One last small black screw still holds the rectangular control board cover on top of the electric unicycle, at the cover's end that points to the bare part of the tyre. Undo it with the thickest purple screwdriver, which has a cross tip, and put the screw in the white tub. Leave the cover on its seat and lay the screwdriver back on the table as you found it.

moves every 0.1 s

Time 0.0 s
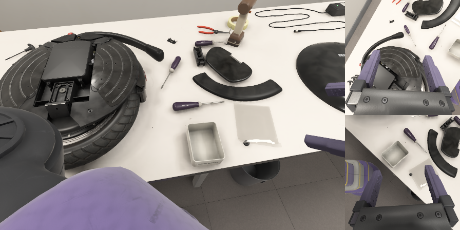C557 R547546280449566555551472581068e590552217 L471515325541560569556543429068e412509260

R500499498 L500499498
L501503499
R500500499 L504508500499501500500
L509515502497503500500
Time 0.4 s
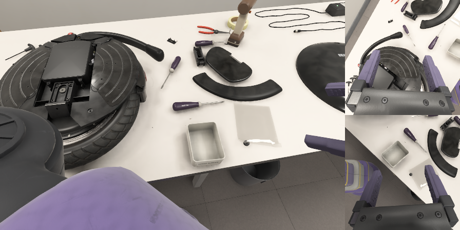C557 R547546281449566555551472582068e590552217 L473518326542561567555542428068e412509261

L513525504495505500500
L518534505493506501500
L521540506492507501500
L522543507491508501500
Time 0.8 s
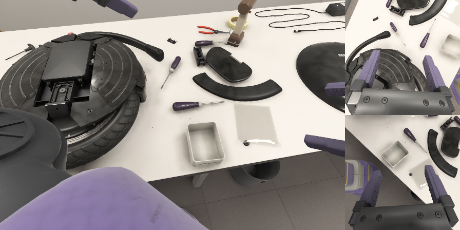C557 R547546281449566555551472581068e590552217 L481534329547568556547534419068e413510269

L522544507491508501500
L522544507491507500500
L522543506492507500500
L522543506492508501500
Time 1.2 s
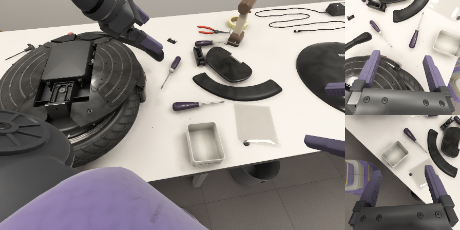C557 R547546280449566555551472581068e590552217 L491554333553575540537522410068e416517284

L523543507491508501500
L522544507491507500500
L522543507492507500500
L521543506492508501500
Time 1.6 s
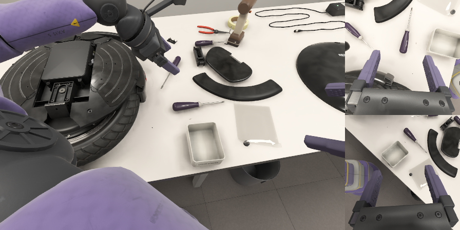C557 R547546280449566555551472581068e590552217 L501573337556580523526509404068e424537296

L520544506492507501500
L517544505494506501500
L513545503495504500500
L508542502497502500500
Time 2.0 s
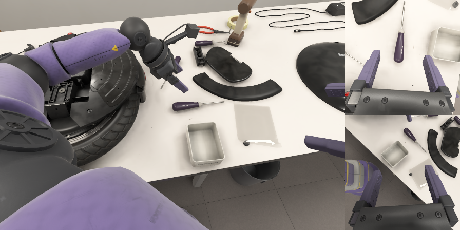C557 R547546280449566555551472581068e589552216 L507591339557582511518501402068e434552300

L503538500
L500529499
L499519499
L500509499
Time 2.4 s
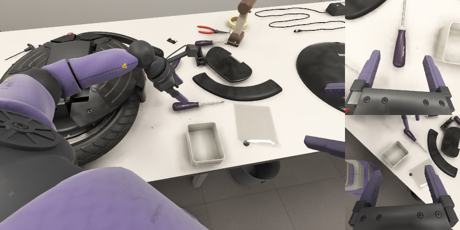C557 R547546280449566555551472582068e589552216 L508605339557582510517500402068e437558299

L499503499
hold
L500499499500501500500
hold
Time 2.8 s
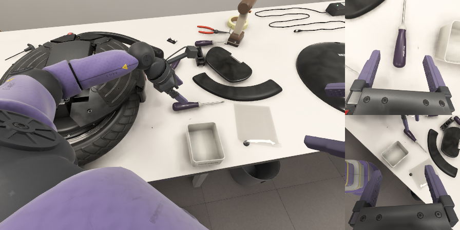C557 R547546280449566555551472582068e589552217 L508605339557582510517500401068e438559299

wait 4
L500498497
hold
hold
hold
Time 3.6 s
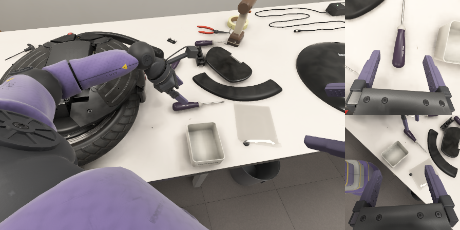C557 R547546280449566555551472582068e589552217 L508605339557582509517500401068e438558299

L500503499
L501509499500499500480
L503517499
L505524500
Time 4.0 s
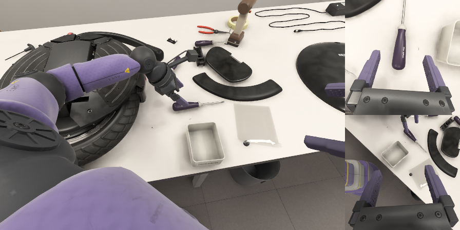C557 R547546280449566555551472582068e589552217 L509610339557582510518499402067e439561299

L506528500
L505528499
L503523499
L502516499
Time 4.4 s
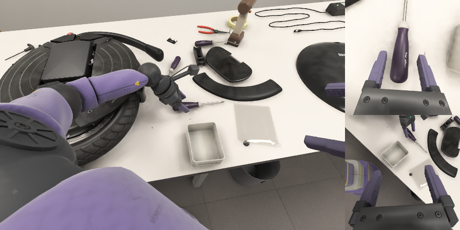C557 R547546280449566555551472582068e589552217 L511622340557582510517499402048e445566298

L501510499
L500505499
L500501499
hold
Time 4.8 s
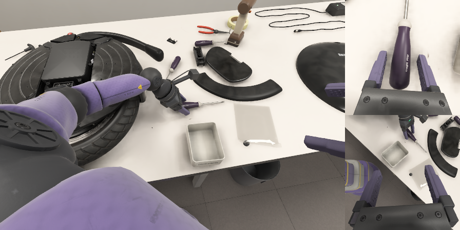C557 R547546280449566555551472582068e589552217 L512625340557582510517500402048e446568297

L500499499
hold
L500499498500500500460
L500499498500500500460
L499499499500500500460
L499499499500500500469
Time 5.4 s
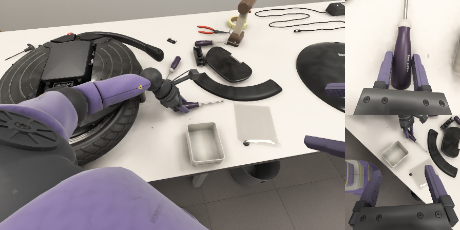C557 R547546280449566555551472582068e589552217 L512625340557582510517499402030e447568297

hold
hold
R500497498 L500496499
R499490498e500489499 L500489499501500500500e502489502
R499482498e500479497 L500481499e503479502
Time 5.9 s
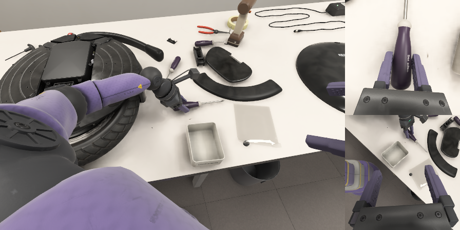C557 R547545280449566555551472582068e590550216 L512624340557582510517500402030e446566297

R499476498e500475498 L500476498e503476502
R500475498e500475500 L499474498e502477502
R500477499e499477500 L500476499e503478501
R500483499e498480497 L500483498e506480500
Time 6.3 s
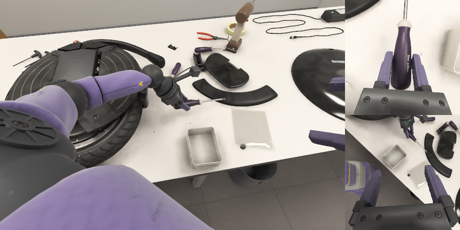C557 R547544281449566555551472582068e590548217 L512623341557582510517500402030e447565299

R500492499e499488497 L500491498e506488500
hold
hold
hold
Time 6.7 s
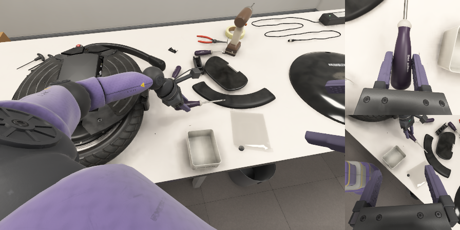C557 R548546282449566555551472582068e591550216 L513625341557582510517500402030e448566299

hold
R500503502501499500500 L500495497500500502500
R500510506503499499462 L501491495499500504500
R500519512505498499500 L503485492498500506500
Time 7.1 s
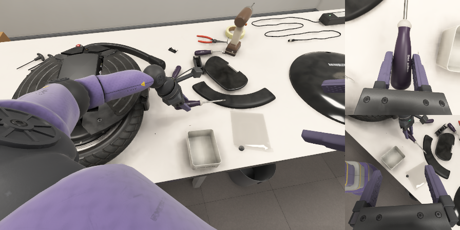C557 R548548284448565555550470581065e590551216 L513623341554584510517500402030e448565300

R500526518507497498500 L504479490498500509500
R501532524509496498500 L505473488498500513500
R501537527510496497500 L507468486498500515500
R500540528510496497500 L507467485497500515500
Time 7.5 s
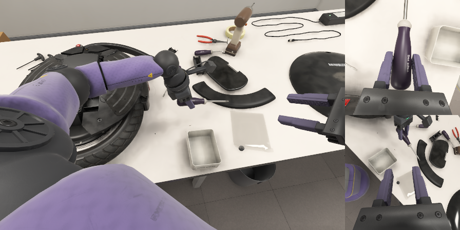C557 R548562294447560560544459580030e586560217 L515613336538592507518500402030e449560304

R500540528510496497500 L506467485497500515500
R501540528510496497500 L505470486498500513500
R500540528511496497500 L505475488498500511500
R500539528511496497500 L503483491498500508500
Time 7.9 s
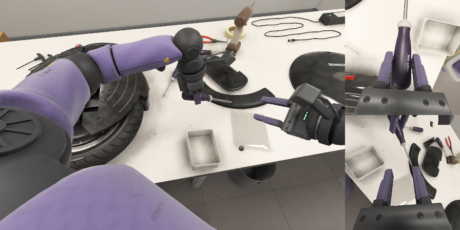C557 R548581307444552565536446576030e578569222 L518600331519598504518501402030e456556308

R500539528510496497500 L502489494499500505500
R498537528509496497500 L501494496
R495534528508497497500
R490529527506498498500
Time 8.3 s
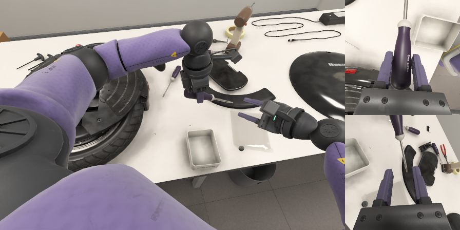C557 R547597320442545567529434570030e569574232 L518597329514599503518501402030e458555309

R485524526504499499500
R482518524
R482514522
R485510517
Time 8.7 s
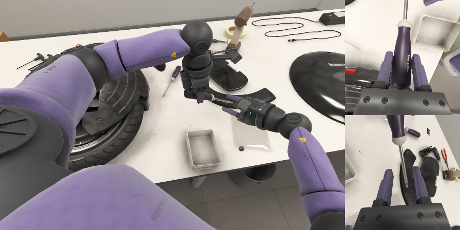C557 R541606330441543568528432568030e558572245 L518598329514599503518500402030e458555309

R488507512
R492503506
R495501502
R498499499
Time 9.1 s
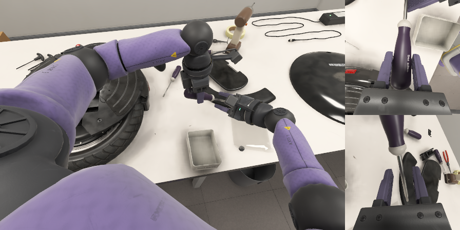C557 R536610336441543568528432568030e552567252 L518598329515599503518500402030e459555309

hold
hold
R499497496500500500470
hold
hold
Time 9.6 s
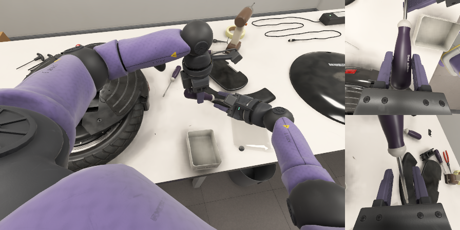C557 R536610336441544568528432568027e552567253 L518598329515599503518500402030e459555309

hold
hold
L500499498500500500500
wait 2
R500497496
L500499498500500500514
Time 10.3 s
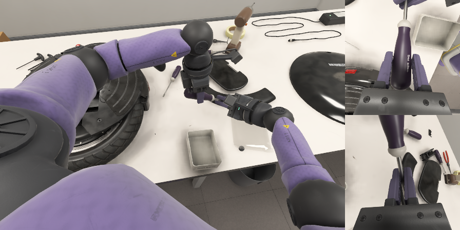C557 R536610336441544568528432568005e552567253 L518598329514599503518500402030e459555309

hold
hold
hold
hold
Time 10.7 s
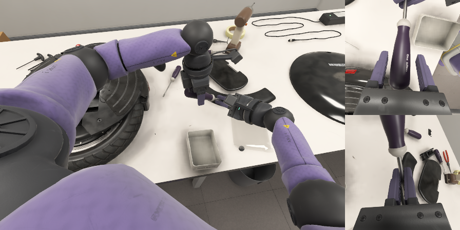C557 R536610336441544568528432568005e552567253 L518598329514599503518500402044e459555309

L500499499501500497500
L500499499501500494500
L501500498502500489500
L502500498503500484500
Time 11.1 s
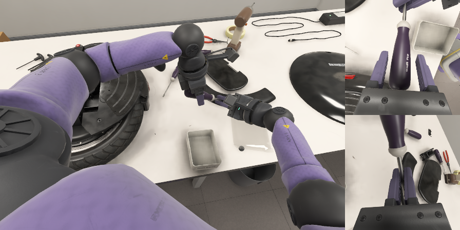C557 R536610336441544568528432568005e552567253 L519598329524597504518500402044e454556307

L501499499503500482500
L501499499503500482500
L502499499503500482500
L502498498503500482500
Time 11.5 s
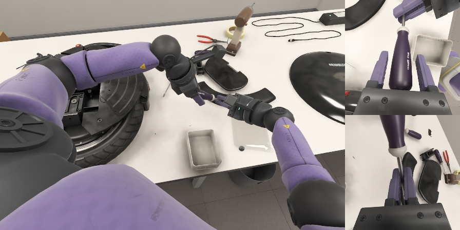C557 R536610336441544568528432568005e552567253 L519598329549587509518500402044e444557303

L501498498503500482500
L501499499504500482500
L501498499504500481500
L501498498503500481500
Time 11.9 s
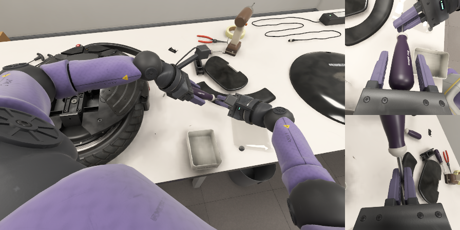C557 R536610336441544568528432568005e552567253 L520597329574566513517500402044e436556299

L502498498503500483500
L503498499503500485500
L505501499502500490500
L507503499501499495500
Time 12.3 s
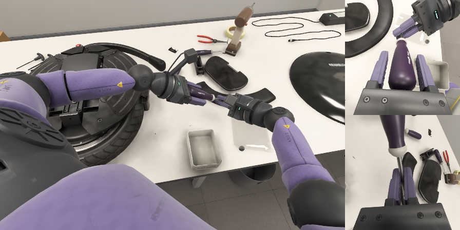C557 R536610336441544568528432568005e552567253 L522598330585551515518500402044e434558296

L506502499
L505501498
L503500498500501500500
hold
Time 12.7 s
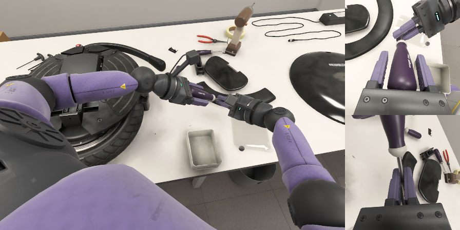C557 R536610336442544568528432568005e552567253 L523598330585550515518500402044e435560296

L501499498500500500500
L501499498500500500460
R498497496 L501499498500500500460
L502499498500500500460
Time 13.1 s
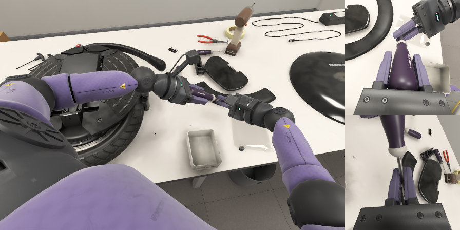C557 R536610336442544568528432568005e552567253 L523598330585550515518500402032e435560296

hold
hold
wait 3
R498497496500500500525
hold
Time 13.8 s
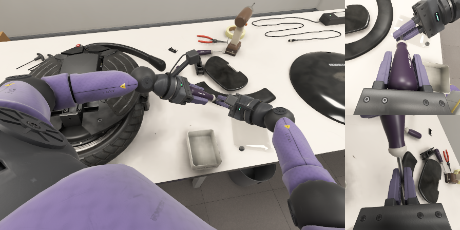C557 R536610336442544568528432568005e552567253 L523598330585550515518500402032e435560296

hold
hold
L500499498
hold
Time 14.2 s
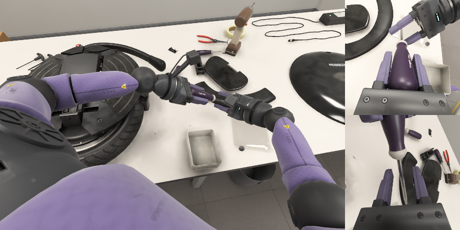C557 R536610336442544568528432568030e552567253 L523599330585550515518500402032e435560296

R502496495
R505494491
R509491484
R515486478501500500500
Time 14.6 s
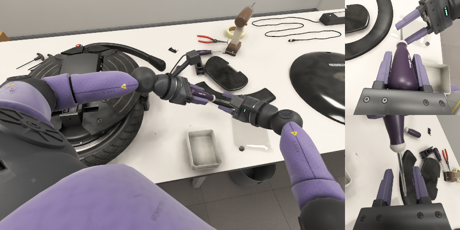C557 R539607332442544568528432568030e556571247 L523599330585550515518500402032e435560296

R519483474 L499497498501501501500
R519483473 L494494499501502503500
R516486477 L487489499501505506500
R511490483 L479484499502509509500
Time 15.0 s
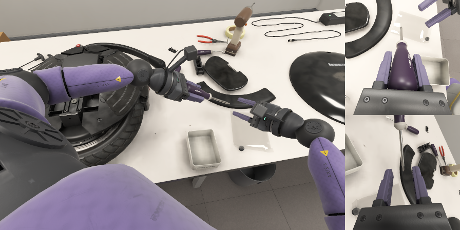C557 R547601323442544569528432567030e566574235 L519595330583555511512502401032e433557297

R506493490 L473479500503513511500
L468475501502515513500
R501499498 L465473500502517513500
L465472500502518513500
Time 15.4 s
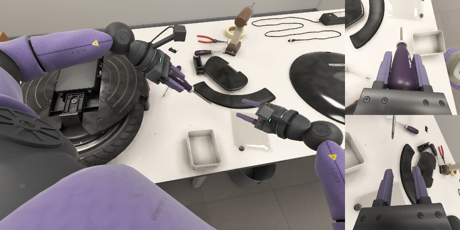C557 R548600322442544569528432567030e568574233 L505585331571570495487506401032e428546297

L464472500501518512500
L464472500501519511500
L462474501502520511500
L458478502505521511500
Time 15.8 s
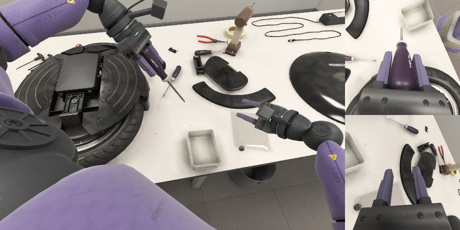C557 R548600322442543569528432567030e568574233 L490575332557580480462504407032e427539298

L454483502510522511500
L450488504514523511500
L447491505516524510500
L445492505517525511500
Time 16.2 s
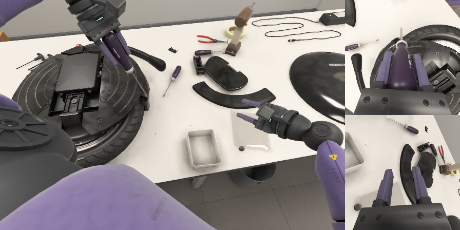C557 R548600321442543569528432567030e568574233 L469569334537591481432512427032e423532295

L444493505516526512500
L445493506515527513500
L447494506513527513500
L450495505511525513500
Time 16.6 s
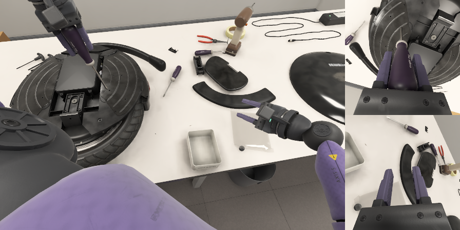C557 R548600322442543569528432567030e568574233 L443566338512599493406509467032e419522288

L458498504508521511500
L469503502506515509500
L481506500504509506500
L492506499
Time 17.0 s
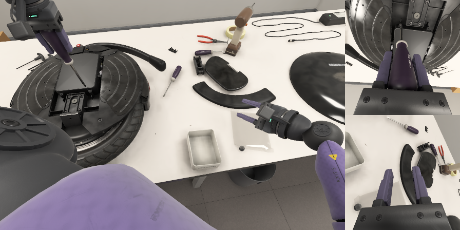C557 R549600322442543569528432567030e568574233 L431568340500600500401500487032e417518285

L498504499
L500501498500501500500
hold
hold
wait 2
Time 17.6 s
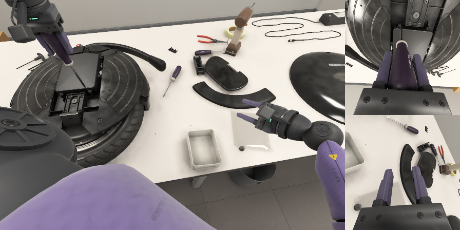C557 R549600322442544569528432567030e568574233 L431569340500600500401500488032e417518285

R500498498
R500498497 L501499497
hold
hold
hold
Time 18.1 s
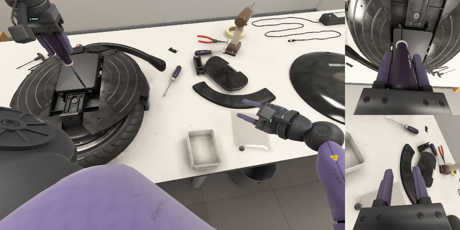C557 R549600321442544569528432567030e569574233 L431569340500600500401500488032e417518285

L500501499
L501502499
L502504500
L502505500
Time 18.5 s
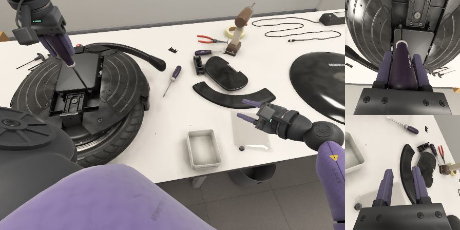C557 R549600321442544569528432567030e569574233 L432570340500600500401500488032e418519285

L501505500
L501504500
L501503499
hold
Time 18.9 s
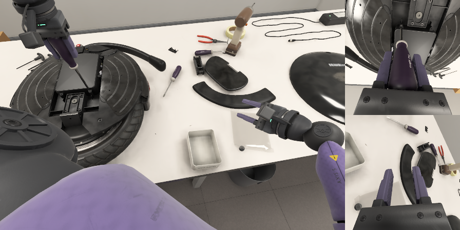C557 R549600321442544569528432567030e569574233 L432572341500600500401500488032e418520286

hold
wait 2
L501499497
L501501497
L500502498
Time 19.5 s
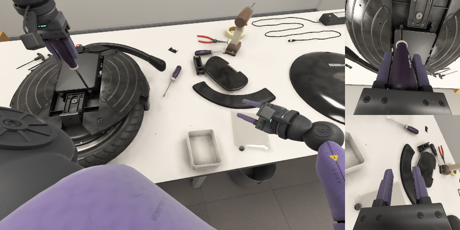C557 R549600321442544569528432567030e569574233 L432573341500600500401500488032e418520286

L500502498
L500501498
hold
hold
L501500497500496500500
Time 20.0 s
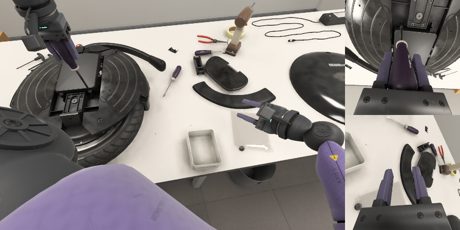C557 R549600321442544569528432567030e569574233 L432574341500600500401500488032e418520286

L502501497500489500500
L502501497500473500500
L502501497500456500500
L501501498500448500500
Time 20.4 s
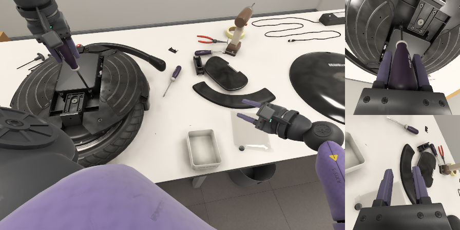C557 R548600321442543569528432567030e568574233 L433574341500600500413500450032e418520287

L500501498500451499500
hold
L500501498501499500500
L500501498500523501500
